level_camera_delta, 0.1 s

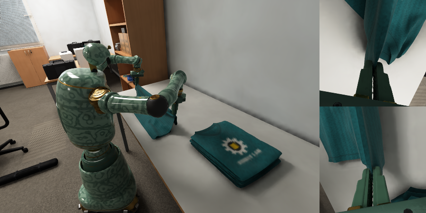R 46 490 813, -16 98 -9, 86 18 47, 4. L -253 488 1360, -15 98 -8, -87 -17 -47, 4. Base. Camera 623, -4 48 88, 100 9 0

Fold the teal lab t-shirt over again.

R504509502499500501496 L504509502500500501497 B500500500
